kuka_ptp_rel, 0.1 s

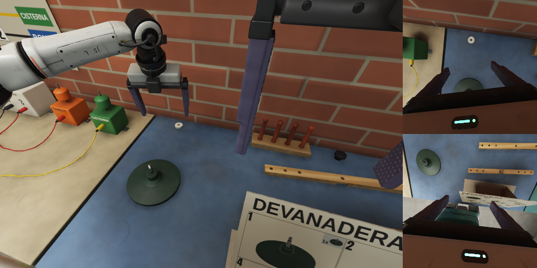R joints 135 22 -88 102 -45 98 -96, 301 -45 371, 0 0 -100, 0 -100 0, 128. L joints 94 46 -86 87 -99 90 -122, 574 286 168, 23 7 -97, 29 -96 0, 128. Torso joints 379. Base. Head 18 43. Camera 149 25 514, 70 22 -68, 30 -95 0

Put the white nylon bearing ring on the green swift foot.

L: PTP_REL {A1 -0.10, A2 -0.16, A3 -0.05, A4 -0.36, A5 -0.10, A6 -0.12, A7 -0.21}
L: GRIP(88.0)
